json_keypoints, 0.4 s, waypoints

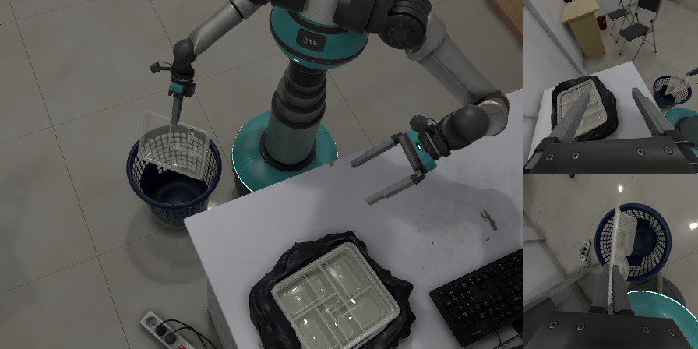R 134 -339 550, 44 1 -90, -90 0 -44, 5. L 369 211 1008, 52 -62 -58, -82 -56 -14, 80. Camera 920 104 1985, -44 -8 -89, -34 94 8
{"right": {"points": [80.4, -339.9, 657.9, 144.9, -338.7, 556.0, 122.3, -338.7, 544.8]}, "left": {"points": [305.8, 285.3, 1078.3, 327.7, 182.7, 1001.5, 409.5, 238.6, 1015.4]}}

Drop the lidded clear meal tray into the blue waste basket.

{"right": {"points": [95.2, -338.7, 610.0, 143.2, -339.2, 499.6, 124.3, -338.9, 493.2]}, "left": {"points": [305.9, 285.2, 1078.3, 327.8, 182.6, 1001.6, 409.6, 238.4, 1015.4]}}
